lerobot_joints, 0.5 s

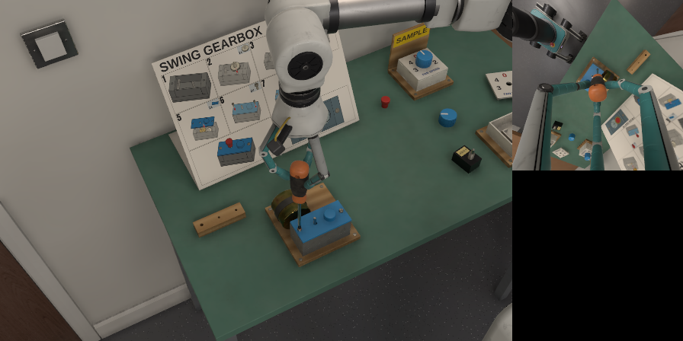R joints 94 13 -87 87 -88 94 -112, 479 86 245, 2 -1 -100, 99 10 2, 24, tips 0 -21 198, 17 12 198, -13 6 197. Torso joints 449. Base. Camera -60 374 1055, 57 -22 -79, -44 -89 -7
{"j1.pos": 93.8, "j2.pos": 13.5, "j3.pos": -87.1, "j4.pos": 87.3, "j5.pos": -88.4, "j6.pos": 93.9, "j7.pos": -111.9, "grip.pos": 14, "thumb_x.pos": 0.0, "thumb_y.pos": -21.3, "thumb_z.pos": 198.2, "index_x.pos": 16.7, "index_y.pos": 12.1, "index_z.pos": 198.4, "middle_x.pos": -12.7, "middle_y.pos": 5.9, "middle_z.pos": 197.3, "t1.pos": 449.2, "forward.pos": 0.0, "left.pos": 0.0, "turn_left.pos": 0.0}

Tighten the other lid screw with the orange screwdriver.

{"j1.pos": 94.4, "j2.pos": 12.6, "j3.pos": -88.1, "j4.pos": 86.3, "j5.pos": -86.8, "j6.pos": 94.3, "j7.pos": -46.4, "grip.pos": 6, "thumb_x.pos": 0.0, "thumb_y.pos": 4.2, "thumb_z.pos": 189.1, "index_x.pos": -13.8, "index_y.pos": -13.2, "index_z.pos": 181.5, "middle_x.pos": 12.7, "middle_y.pos": -10.1, "middle_z.pos": 185.2, "t1.pos": 449.0, "forward.pos": 0.0, "left.pos": 0.1, "turn_left.pos": 0.0}
